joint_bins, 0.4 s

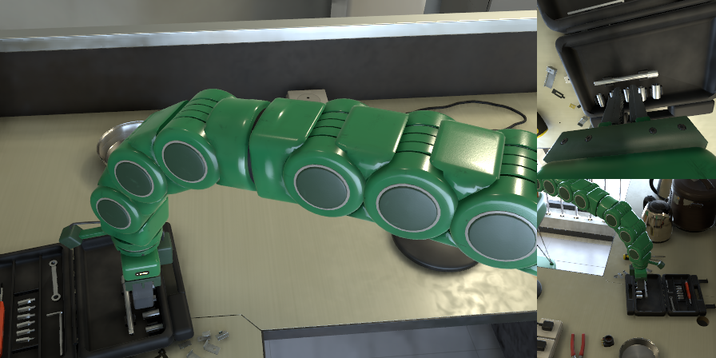R joints -66 27 1 5 2 26 142, 414 781 33, -1 9 -100, 98 19 1, 15. Camera -129 637 759, 73 -6 -68, -8 -100 0

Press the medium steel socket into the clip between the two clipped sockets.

129 121 133 143 157 106 102 41
